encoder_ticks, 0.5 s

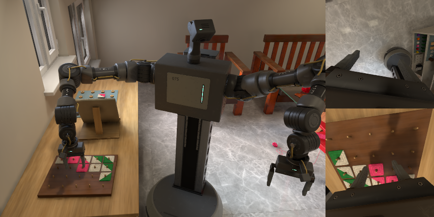R joints 100 51 -120 93 -68 6 101, 522 -429 80, 0 1 -100, 50 -86 -1, 68. L joints -33 130 17 110 -56 23 135, 446 481 229, 0 0 -100, 0 -100 0, 110. Torso joints 714. Base. Camera 1224 287 947, -80 -31 -51, -36 93 1
3189,2626,683,3101,1279,2114,3196,68,1672,3532,2238,3304,1405,2311,3587,110,714,0,0,2048

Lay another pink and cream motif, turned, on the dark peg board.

3230,2807,638,3050,1261,2117,2958,68,1671,3531,2238,3305,1406,2308,3587,110,716,0,0,2048
